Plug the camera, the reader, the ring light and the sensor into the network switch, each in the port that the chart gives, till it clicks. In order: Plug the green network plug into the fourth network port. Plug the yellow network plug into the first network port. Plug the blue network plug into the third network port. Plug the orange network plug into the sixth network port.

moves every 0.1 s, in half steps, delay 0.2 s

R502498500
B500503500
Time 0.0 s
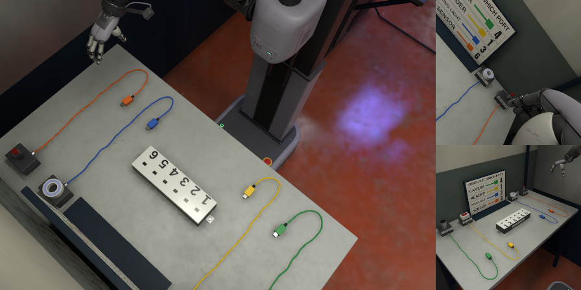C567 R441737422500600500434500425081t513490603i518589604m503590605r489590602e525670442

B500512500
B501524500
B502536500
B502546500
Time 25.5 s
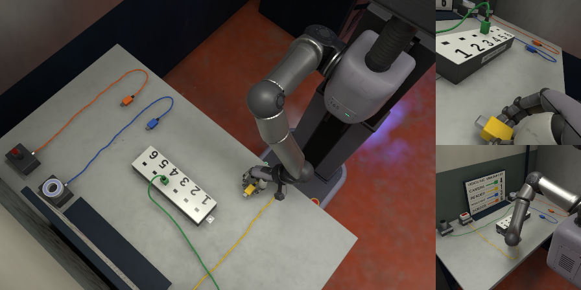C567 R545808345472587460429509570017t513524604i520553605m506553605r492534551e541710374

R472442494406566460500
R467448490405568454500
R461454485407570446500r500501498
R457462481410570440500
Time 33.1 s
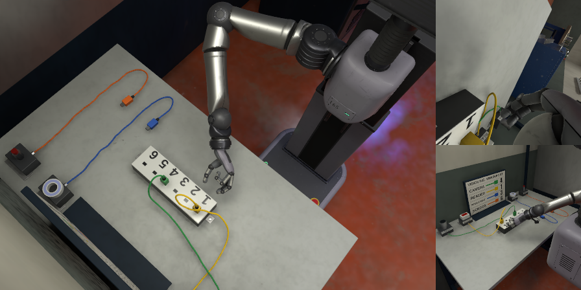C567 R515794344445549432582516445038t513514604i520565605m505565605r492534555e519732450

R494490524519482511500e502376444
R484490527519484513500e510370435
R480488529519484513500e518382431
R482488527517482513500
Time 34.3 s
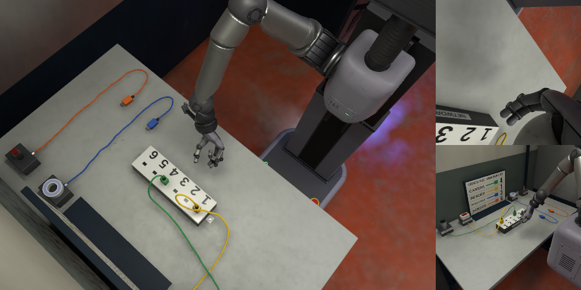C567 R503789364470564429578559521038t513514604i520565605m505565605r492534555e533685414

R421502579539396555500
R425504579536396558500
R429508580536400562500
R431512578536404566500
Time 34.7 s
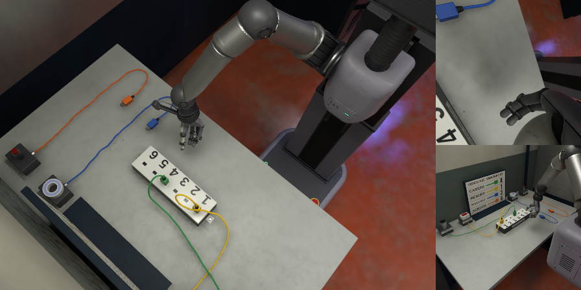C567 R492789376488573433535566566038t513514604i520565605m505565605r492534555e536684406

R435518578540408569500
R439522578546414571500
R441528578551422573500
R445536577556432572500
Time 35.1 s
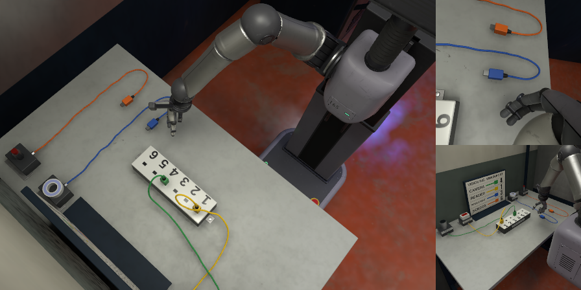C567 R478792393489585449462544581038t513514604i520565605m505565605r492534555e538685401

R452548569552446561500
R460560556539464543500
R473560540524480526500
R486546525
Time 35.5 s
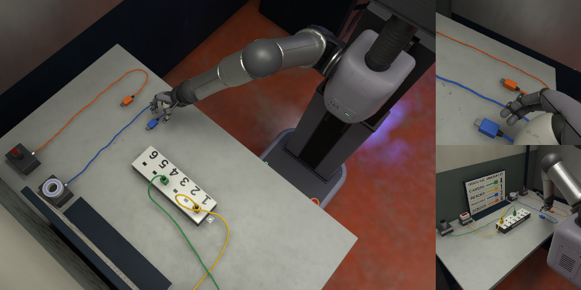C567 R469800404473591468430505572038t513514604i520565605m505565605r492534555e538699383

R497526514
R502510504
hold
hold
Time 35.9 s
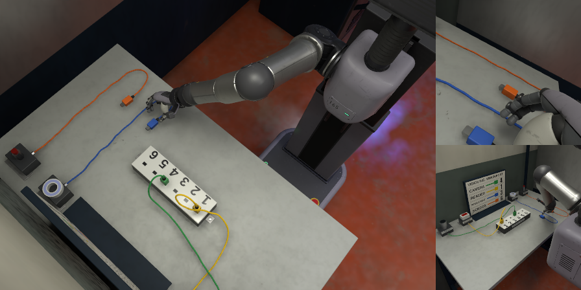C567 R468805407471591470429500570038t513514604i520565605m505565605r492534555e536708380

hold
R500508500500498500500
R496518498500496502500
R490536495500494502500e486540497
R487548491500492500500e484554495
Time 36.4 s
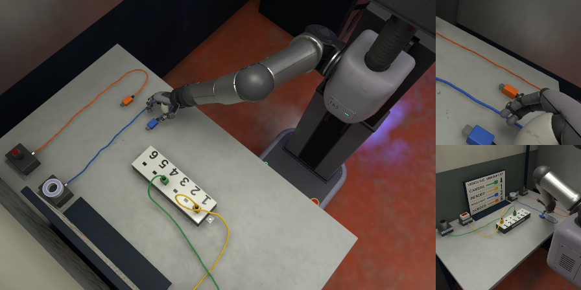C567 R468806407471591470428500570038t513514604i520565605m505565605r492534555e536709380

R487546491500494500500e486552495
R491536491e490538497
R496522496
R500512496
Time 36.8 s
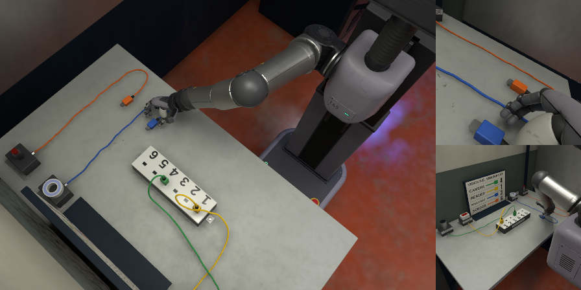C567 R465815405472591469426500567038t513514604i520565605m505565605r492534555e533717379

hold
hold
hold
R502498500
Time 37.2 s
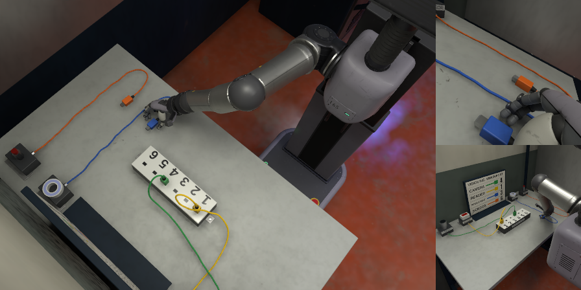C567 R465816405472591469426500567038t513514604i520565605m505565605r492534555e533719379

hold
Rt500505500i500495500m500495500
hold
Ri500495500m500495500
Rt500503500i500495500m500495500
Rt500503500i500495500m500496500
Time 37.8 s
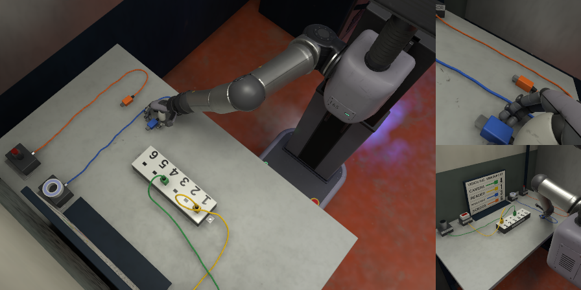C567 R465816405472591469426500567028t513519604i520559605m505559605r492534555e533719379

Rt500503500i500495500m500495500
Rt500503500i500495500m500495500
Rt499503500i500495500m501495500
Rt499500500i500499500m501500500
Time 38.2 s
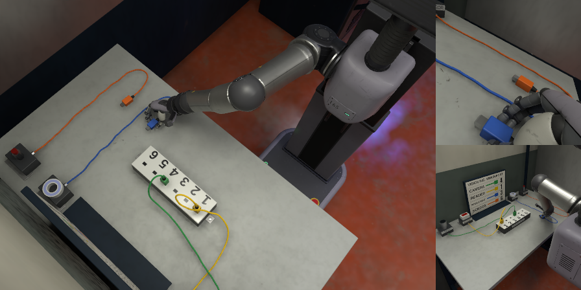C567 R465816405472591469426500567021t513521604i520554605m505554605r492534555e533719379

Rt500507499i500497499m500498499r500500499
Rt501514496i499495498m499495497r500500497
Rt502519494i499492497m499492496
R502490500r500500498
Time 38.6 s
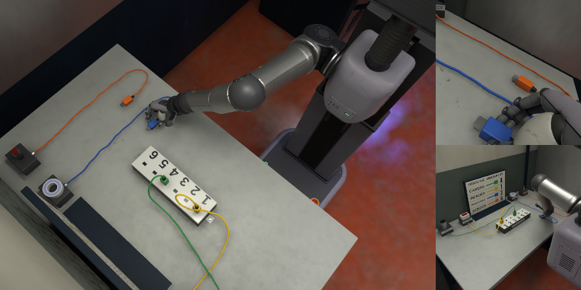C567 R465816405472591469426500567018t513523604i520553605m505553605r492534553e533719379

R502476500t502518495i498490497m500491497r500500498
R500448494504490500500t502517495r500500498
R497412486510470497500r500500498
R494390476520442495500
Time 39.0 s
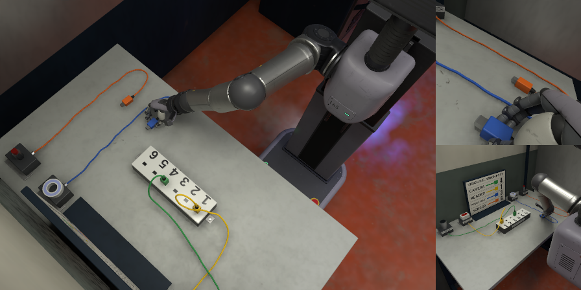C567 R464811404473591469424499565017t513523604i519553605m505553605r492534551e534716379

R494386468530416496500i499490497r500500498e510388561
R495396458536396498500e510402567
R493404445538386504500
R494412435535382510500r500501498
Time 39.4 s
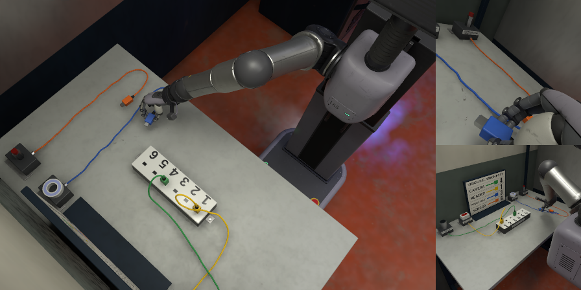C567 R464795400486596475404494528017t513523604i520553605m505553605r492534549e536698388

R497420426531382518500e507454549
R501428420526382526500
R505436414522384531500
R512446409518386539500r500501500
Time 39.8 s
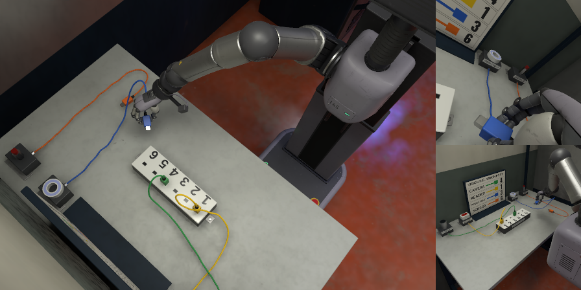C567 R462781388491599487410486458017t514523604i520553605m505552605r492535547e537688396

R520452407513388547500
R530460408509392553500
R538466410504396560500
R548474413502400568500
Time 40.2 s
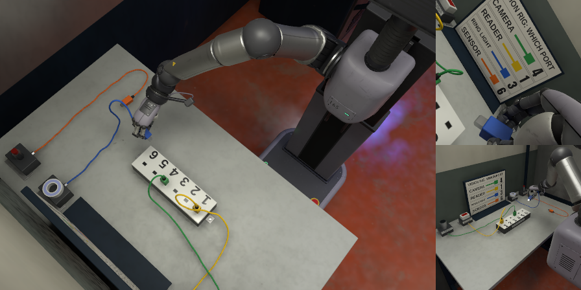C567 R464772372474595485462476411017t514523604i520553605m505552605r492536547e538688396

R559484416497402574500
R567496422493406580500
R573508426489412585500
R574528433486420587500
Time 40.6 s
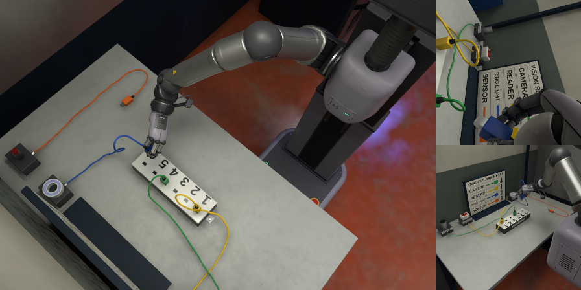C567 R474769355449576459536475410017t514523604i520553605m505552605r492536547e538688394

R576554437484428587500
R565586448488446569500
R548614463491468542500
R527618480
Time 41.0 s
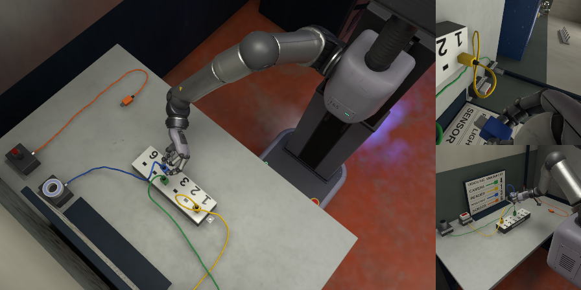C567 R485776345442548433573494432017t514523604i520553605m505552605r492536547e536695389

R515600491498496506500
R508568499
R504538500
R504516500
